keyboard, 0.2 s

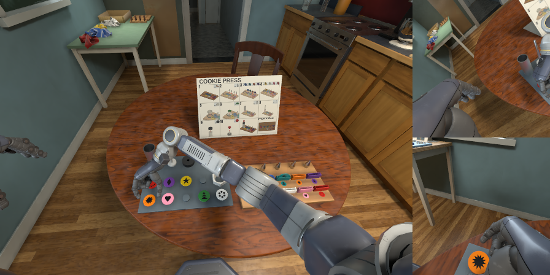R -208 577 256, 4 85 -52, -100 -2 -10, 36, tips 15 12 124, 15 82 125, 6 44 74, -10 40 66, -22 39 59. L -390 310 179, 0 100 0, 8 0 -100, 96, tips 15 12 123, 21 -106 124, 4 -106 125, -13 -107 122, -28 -104 102. Base. Camera 1391, 0 73 68, 100 0 0

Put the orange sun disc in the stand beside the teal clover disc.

R> a8 f4 s1
